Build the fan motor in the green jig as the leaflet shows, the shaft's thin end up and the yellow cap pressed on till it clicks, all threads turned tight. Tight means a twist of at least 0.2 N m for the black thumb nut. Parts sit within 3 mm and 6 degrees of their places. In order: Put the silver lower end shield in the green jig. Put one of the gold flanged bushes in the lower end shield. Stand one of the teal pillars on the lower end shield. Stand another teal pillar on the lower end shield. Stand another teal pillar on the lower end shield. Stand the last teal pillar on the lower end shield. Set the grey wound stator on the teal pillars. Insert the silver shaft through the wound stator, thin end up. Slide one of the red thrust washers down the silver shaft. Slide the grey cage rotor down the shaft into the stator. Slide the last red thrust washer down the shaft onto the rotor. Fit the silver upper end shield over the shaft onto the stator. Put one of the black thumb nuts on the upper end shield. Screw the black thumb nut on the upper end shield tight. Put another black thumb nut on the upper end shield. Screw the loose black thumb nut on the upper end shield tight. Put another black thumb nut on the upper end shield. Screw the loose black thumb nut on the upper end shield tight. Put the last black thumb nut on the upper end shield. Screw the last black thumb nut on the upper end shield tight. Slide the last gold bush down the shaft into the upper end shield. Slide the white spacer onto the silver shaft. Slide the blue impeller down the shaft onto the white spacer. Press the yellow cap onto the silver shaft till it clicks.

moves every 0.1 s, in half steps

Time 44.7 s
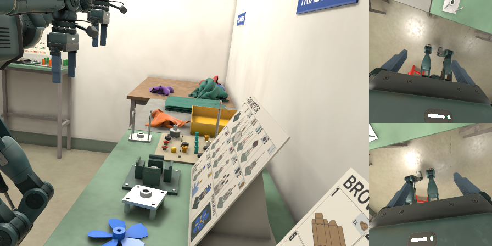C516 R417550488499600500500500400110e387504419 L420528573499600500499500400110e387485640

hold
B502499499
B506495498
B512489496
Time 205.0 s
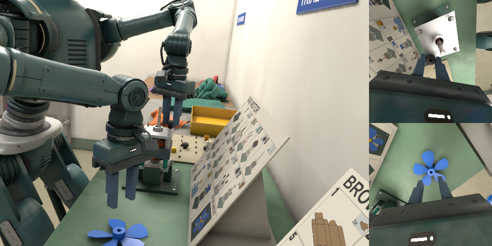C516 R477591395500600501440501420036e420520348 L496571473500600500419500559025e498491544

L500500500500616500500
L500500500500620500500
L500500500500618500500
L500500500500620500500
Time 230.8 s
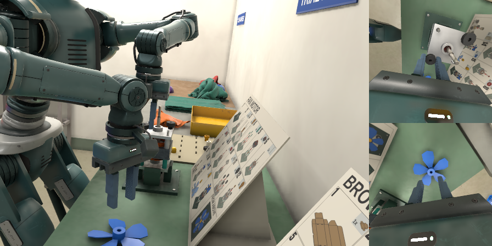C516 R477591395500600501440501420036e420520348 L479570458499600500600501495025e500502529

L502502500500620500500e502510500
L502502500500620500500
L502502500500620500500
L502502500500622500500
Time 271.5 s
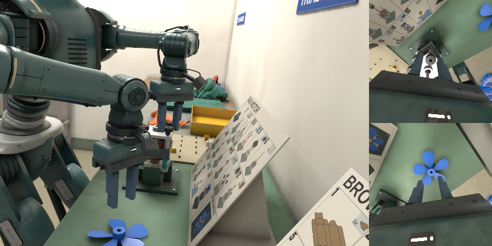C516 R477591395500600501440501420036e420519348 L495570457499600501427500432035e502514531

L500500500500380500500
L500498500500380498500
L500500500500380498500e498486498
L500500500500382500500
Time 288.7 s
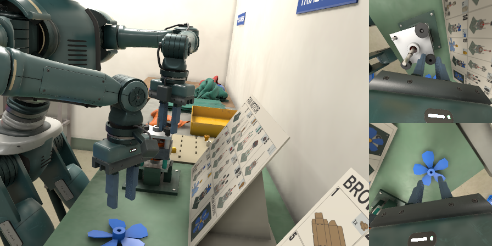C516 R477591395500600501440501420036e420520348 L495571456499600500584501446025e502513531

L502500502500618502500
L502500502500620502500
L502500502502620500500
L502500500502620500500
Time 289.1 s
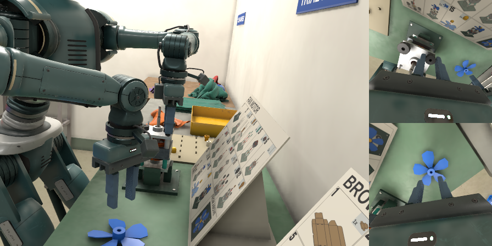C516 R477591395500600501440501420036e420520348 L495571457499600500513501401025e502514532

L502500500500620500500
L502500500500618500500
L502500500500618500500
L502500500500620500500
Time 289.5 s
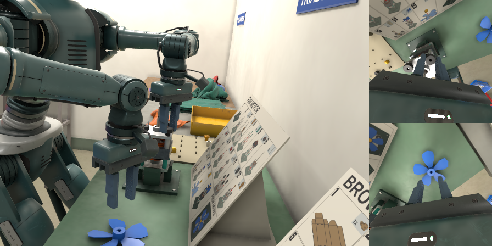C516 R477591395500600501440501420036e420520348 L495571457499600501425500434025e502515531

L502500500500620500500
L502500500500612500500
L500500500500570500500
L500500500500528500500
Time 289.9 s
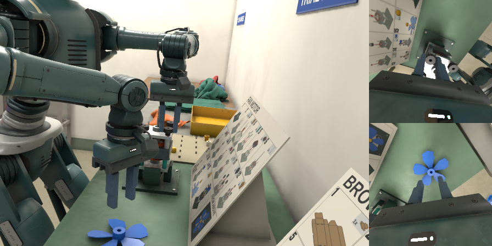C516 R477591395500600501440501420036e420520348 L495571457500600501400500492025e502516531

hold
hold
L500500500500500500510
L500500500500500500509
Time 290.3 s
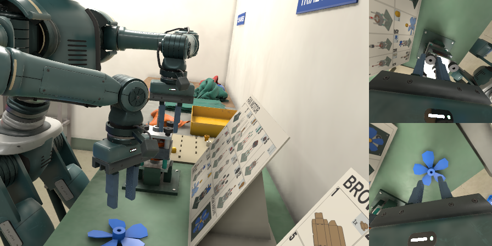C516 R477591395500600501440501420036e420520348 L495571457500600501400500493026e502516531

hold
hold
L500500500500492500500
L500500500500450500500
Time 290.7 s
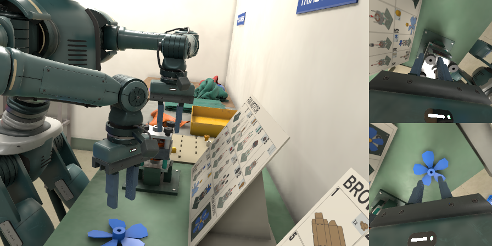C516 R477591395500600501440501420036e420520348 L495571457500600501401500487034e502516531

L500500500500406500500
L500500500500386500500e500492500
L500500500500382500500
L500500500500380500500
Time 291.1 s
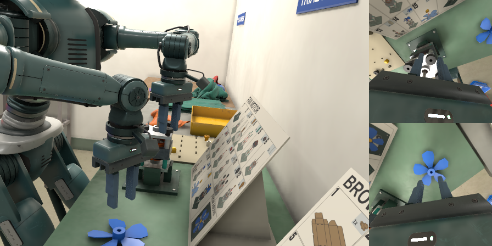C516 R477591395500600501440501420036e420519348 L495571457499600501443500418034e502514531

L500500500500380500500
L500500498500382500500
L500500500500382498500
L500500500500380498500e498486498
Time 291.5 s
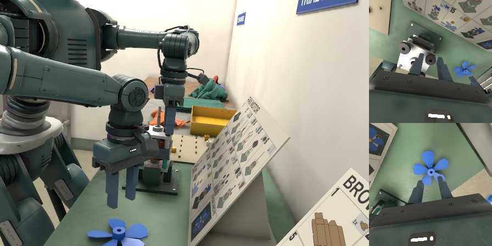C516 R477591395500600501440501420036e420519348 L495571457499600501526501403034e502514531

L500500500500380500500
L500498500500380500500
L500498500500380500500
L500500500500382500500
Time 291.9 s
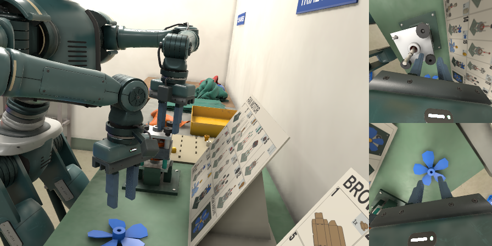C516 R477591395500600501440501420036e420520348 L495571457498600501591502458034e502512531

L500500500500382500500
L500500500500380498500
L500500500500380498500
L500500500500380500500
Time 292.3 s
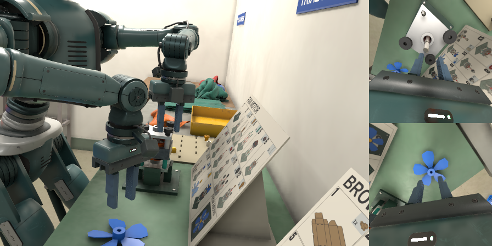C516 R477591395500600501440501420036e420520348 L495571457499600500590501543034e502511531

L500500500500380500500
L500500500500380500500
L500500500500382500500
L500500500500382498500
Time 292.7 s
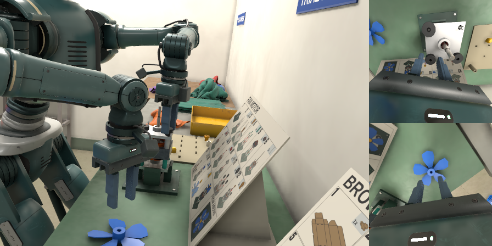C516 R477591395500600501440501420036e420520348 L495571457499600500525500597034e502509532

L500500500500380498500
L500500500500380500500e498484498
L500500500500382500500
L500500500500382500500
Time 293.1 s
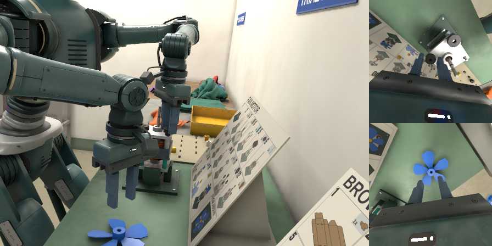C516 R477591395500600501440501420036e420520348 L495571457500600500441500581034e501506531

L500502500500388500466
L500500500500428500500
hold
L500498498500496500500
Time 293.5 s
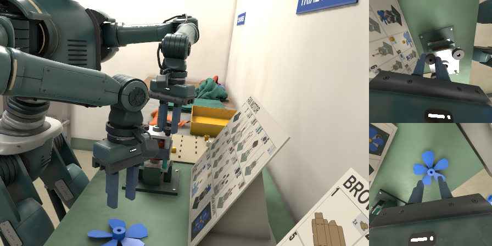C516 R477591395500600501440501420036e420520348 L495571457500600500413499549025e501505531

L500500498500508500500
L500500498500550500500
L500500500500594500500
L500500500500616502500
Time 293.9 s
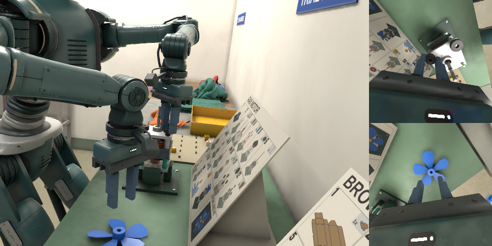C516 R477591395500600501440501420036e420520348 L495571457500600500444500583025e501506531

L500500500500620502500
L500500500500620500500
L498500500500620500500
L498500500500620500500
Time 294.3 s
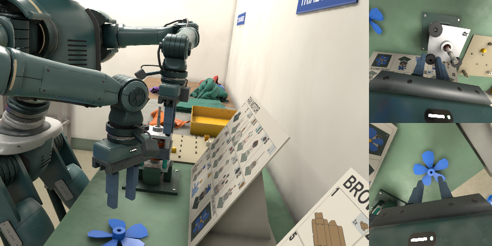C516 R477591395500600501440501420036e420520348 L495571457499600500527500596025e502509531

L498500500500620500500
L500500500500620500500
L500500502500620502500
L500500502500620502500
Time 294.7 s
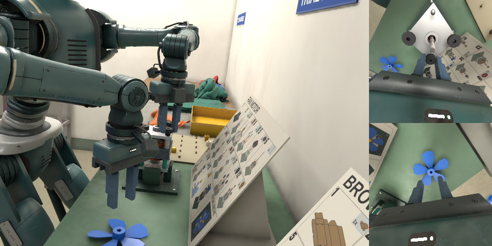C516 R477591395500600501440501420036e420520348 L495571456499600500587501550025e502511531

L500500502500620500500
L500500502500620500500
L500500502502620500500
L500500502502620500500
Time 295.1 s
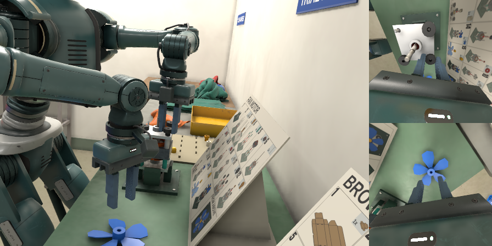C516 R477591395500600501440501420036e420520348 L495571456499600500594501465025e502513531

L502500502500620502500
L502500502500620502500
L502500502502620500500
L502500502502620500500
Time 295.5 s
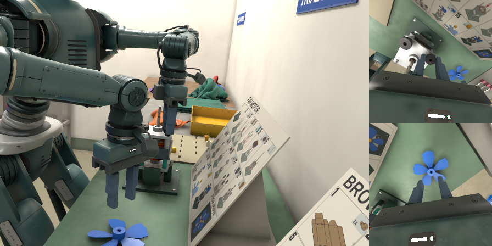C516 R477591395500600501440501420036e420520348 L495571456499600500522501402025e502514531

L502500500500618500500
L502500500500610500500
L502500500500600500500
L502500500500596500500
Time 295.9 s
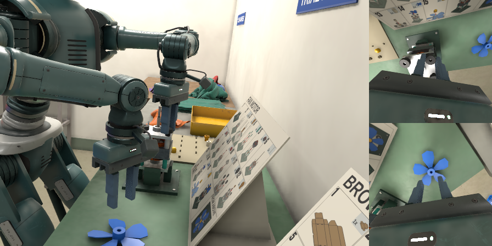C516 R477591395500600501440501420036e420520348 L495571457499600500447500415025e502515532

L502500500500594500500
L500500500500582500500
L500500502500566500500
L500500502500550500500
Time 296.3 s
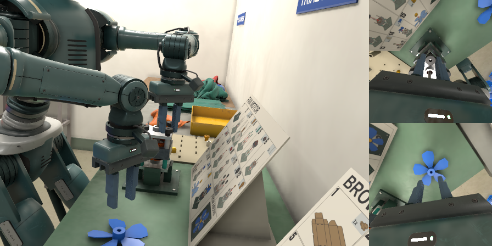C516 R477591395500600501440501420036e420520348 L495571457499600500411499454025e502516532

L500500500502536500500
L500500500502520500500
hold
hold
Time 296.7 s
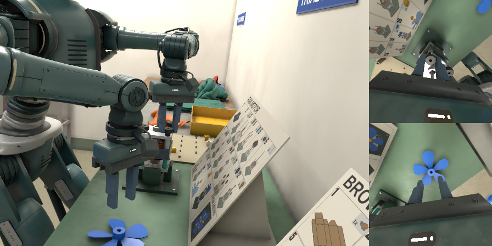C516 R477591395500600501440501420036e420520348 L495571457499600501406499465025e502516531

L500500500500500500510
hold
hold
hold
L500498500
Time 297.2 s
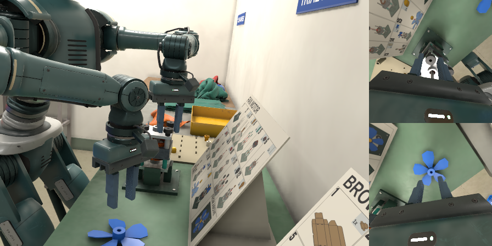C516 R477591395500600501440501420036e420520348 L495571457499600501406499465035e502516531

L502486500
L504472503
L511462510498498500500
L520458526498496500503
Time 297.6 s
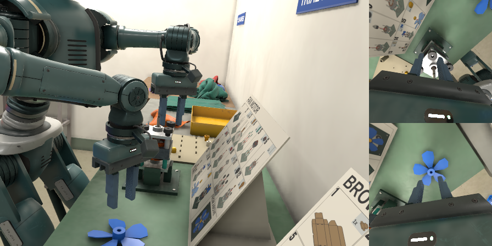C516 R477591395500600501440501420036e420520348 L496566457499600501406499465035e502513532

L524460553500494500500
L523468579500492500500
L519476594500490500500e492486596
L514486602502490500500e486490599
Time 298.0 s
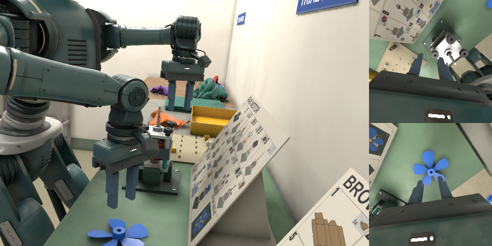C516 R477591395500600501440501420036e420520348 L501559472499600500409499460038e501510548

L507496603502490500500e479500602
L505502604500490500500e471506601
L503506606500492500500e463506603
L501512604502492500500
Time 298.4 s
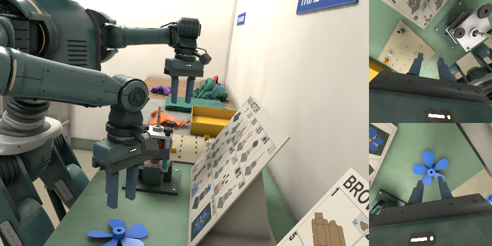C516 R477591395500600501440501420036e420520348 L502559498500600500412500453038e495510570

L499518603502490500500
L497522603502490500500
L495528601500490500500
L496534599500490500500
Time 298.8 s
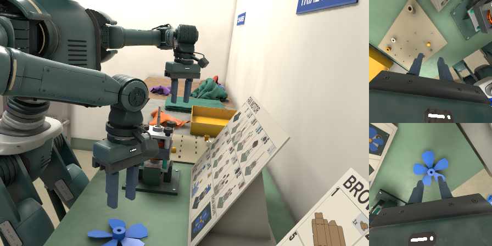C516 R477591395500600501440501420036e420520348 L502564519500600500416500446038e483514589

L492540596502490500500
L491546594502492500500
L488556587500492500500
L485564581500490500500
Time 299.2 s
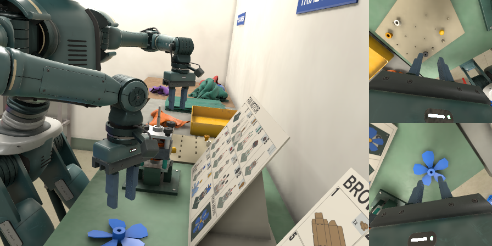C516 R477591395500600501440501420036e420520348 L499575538500600500419499441038e466519604

L481576568502490500500
L479582553502492500500
L480578533500492500500
L483568517500494500500
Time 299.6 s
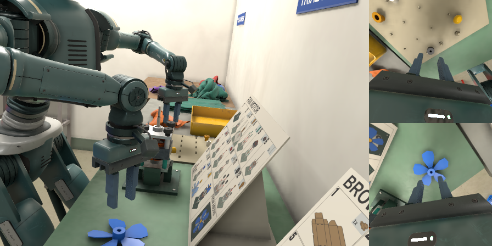C516 R477591395500600501440501420036e420520348 L496590548499600500423499436038e455522610

L491550507500496500500
L498534502
L500516500
hold
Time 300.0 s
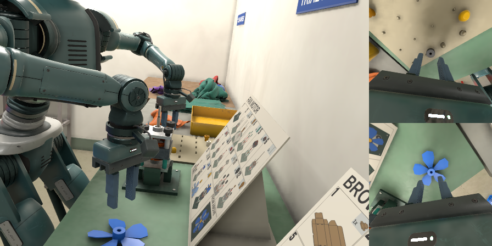C516 R477591395500600501440501420036e420520348 L494598549499600500424499435038e455524609

hold
hold
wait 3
L502512498
L502526498
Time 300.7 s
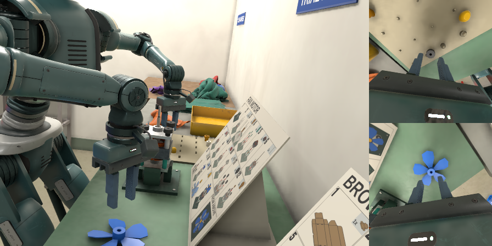C516 R477591395500600501440501420036e420520348 L495600548499600500424499435038e455524609

L500536498
L500536500e509504497
L500528500498500500500e507500497
L502518500
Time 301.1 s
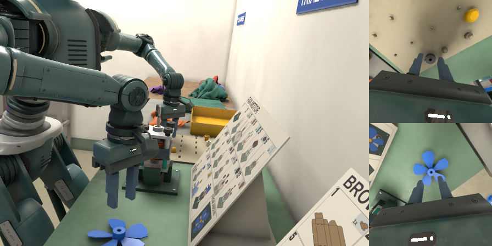C516 R477591395500600501440501420036e420520348 L495606548499600499424499435038e457525608

L500510500
hold
hold
L500500500500500500462
hold
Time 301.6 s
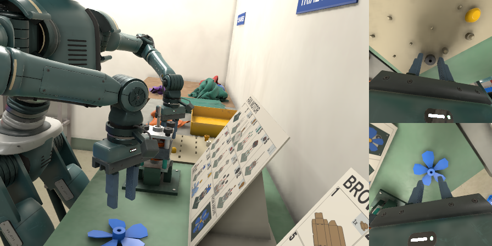C516 R477591395500600501440501420036e420520348 L495607548499600499424499435034e457525608

hold
hold
hold
hold
L500478500500490500500
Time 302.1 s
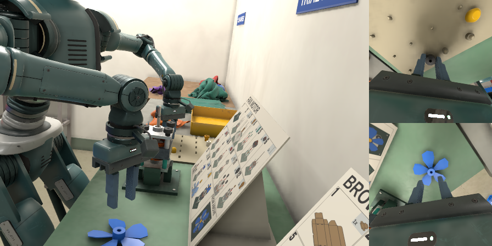C516 R477591395500600501440501420036e420520348 L495607548499600499424499435025e457525608

L499454496500476500500
L495432479500446500500
L493420458500418500500
L488418439500402500500
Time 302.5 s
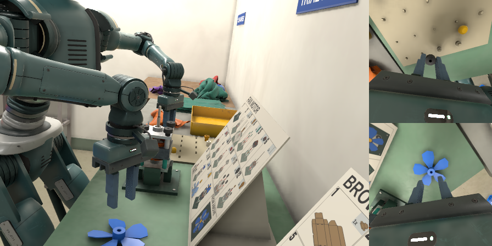C516 R477591395500600501440501420036e420520348 L494594544500600499453499412025e457523608

L486424427500398502500
L485434420500398502500e570490459
L484440414500398500500e577486452
L484444414500398500500e579484442
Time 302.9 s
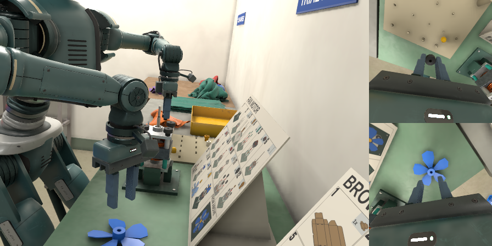C516 R477591395500600501440501420036e420520348 L491579528500600500525500403025e471521600

L482448412498398502500e579482430
L483452410498398502500
L483454406500398500500
L481458406500398500500
